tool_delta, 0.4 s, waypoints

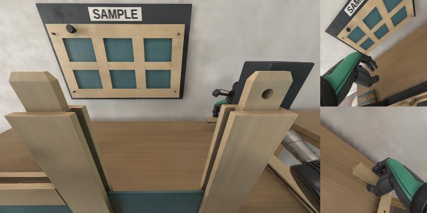R 324 318 507, 0 99 -10, -1 10 99, 33, tips 17 22 124, 21 70 125, 4 70 125, -12 69 122, -27 67 109. L -314 -49 185, -3 100 5, 2 5 -100, 18, tips 15 -30 124, 24 -63 125, 7 -63 126, -10 -40 66, -21 -39 60. Base. Head 0 4. Camera 1135, 0 42 91, 100 0 0

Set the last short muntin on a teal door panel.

R450450430475503504485t502537486i499478493m500489496r500494498l500500500 L501500500500500500501t500500500m500500500r500500500l501500499 B500500500
